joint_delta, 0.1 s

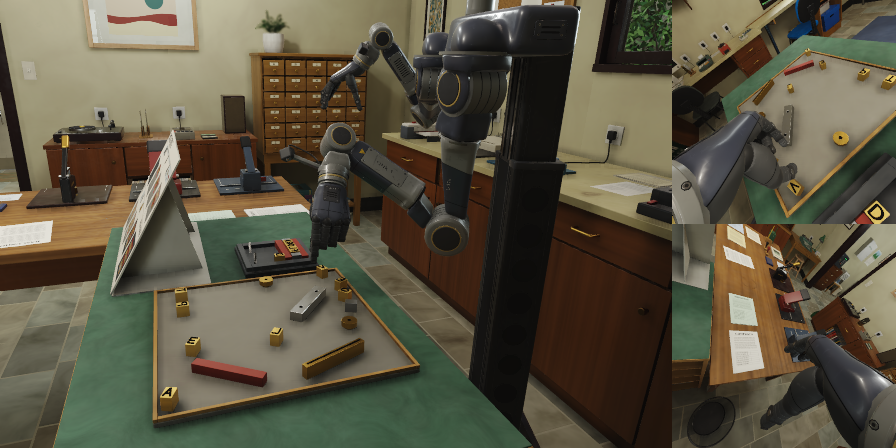R joints 93 72 -43 122 75 -108 27, 340 -401 312, 0 0 -100, 97 -26 0, 96, tips 15 -12 123, 21 106 124, 4 106 125, -13 107 122, -28 104 102. L joints -61 11 49 115 -53 -115 87, 372 252 81, 19 2 -98, 12 -99 0, 17, tips 15 -24 124, 15 -69 126, 6 -43 74, -10 -40 66, -22 -39 59. Torso joints 582. Base. Camera 297 1156 446, 3 -95 -32, -100 -4 2

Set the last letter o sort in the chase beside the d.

R500501501499501500500500t500500500 L438522580496461498527501t500500500i500500500m500500500r500500500l500500499 T499 B500500500
